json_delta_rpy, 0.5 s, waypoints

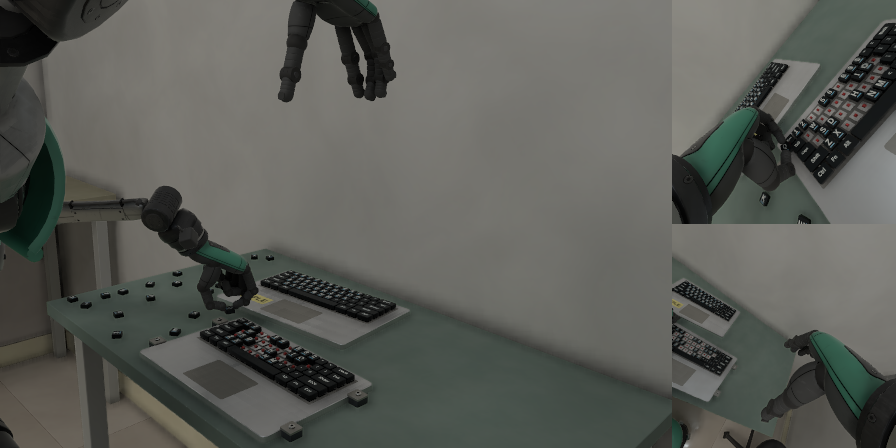R 418 -264 454, 0 0 -100, 100 0 0, 96, tips 15 -12 123, 21 106 124, 4 106 125, -13 107 122, -28 104 102. L 524 92 42, 1 -1 -100, -95 31 -1, 4, tips 18 -32 107, 18 -59 108, 6 -44 70, -10 -41 62, -21 -40 56. Base. Camera -89 -810 500, 67 69 -26, 72 -69 2

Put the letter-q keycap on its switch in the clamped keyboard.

{"right": {"position": {"x": 0.2, "y": -0.1, "z": -0.1}}, "left": {"position": {"x": 3.6, "y": -35.2, "z": -17.0}, "rotation": {"roll": 0.3, "pitch": -0.4, "yaw": 18.4}, "grip": 0.01, "thumb": {"thumb_x": -0.4, "thumb_y": -1.5, "thumb_z": -1.3}, "index": {"index_x": 0.6, "index_y": 3.3, "index_z": -1.9}, "middle": {"middle_x": -0.1, "middle_y": 0.0, "middle_z": 0.6}, "ring": {"ring_x": -0.1, "ring_y": -0.2, "ring_z": 0.4}, "little": {"little_x": 0.3, "little_y": 0.0, "little_z": -0.2}}}
